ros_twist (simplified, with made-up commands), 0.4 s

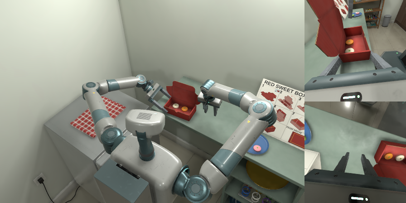R 633 -18 85, 25 2 -97, -10 100 0, 49. L 604 263 19, 7 -85 -53, -100 -9 1, 103. Base. Camera -424 -481 1316, 54 47 -70, 58 -81 -9

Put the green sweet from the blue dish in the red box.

right_twist: {linear: {x: 0.005, y: -0.230, z: -0.011}, angular: {x: 0.01, y: -0.01, z: 0.02}}
right_gripper: {position: 0.049}
left_twist: {linear: {x: 0.000, y: 0.000, z: 0.000}, angular: {x: 0.00, y: 0.00, z: 0.00}}
left_gripper: {position: 0.102}
cmd_vel: {linear: {x: 0.000, y: 0.000}, angular: {z: 0.000}}
